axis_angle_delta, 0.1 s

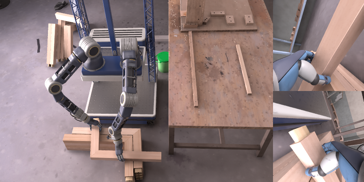R 435 -175 170, 24 4 -97, -14 99 0, 58, tips 13 3 104, 17 74 105, 3 74 105, -10 74 102. L 666 60 171, 0 28 -96, -100 0 0, 58, tips 12 -5 105, 17 -76 105, 3 -76 105, -11 -76 102. Camera 1668 393 2042, -65 -11 -75, -7 99 -8

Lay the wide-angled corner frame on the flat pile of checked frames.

right position: 0.0 -0.1 -0.1; rotation: -0.81 0.52 -0.27 0.1; gripper: 6.5; thumb: 0.0 -0.4 -0.1; index: 0.0 0.5 0.0; middle: 0.0 0.5 0.0; ring: 0.0 0.5 0.0
left position: -0.1 0.0 -0.1; rotation: 0.04 0.54 0.84 0.2; gripper: 6.5; thumb: 0.0 0.4 -0.1; index: 0.1 -0.5 0.0; middle: 0.0 -0.5 0.0; ring: 0.0 -0.5 0.0
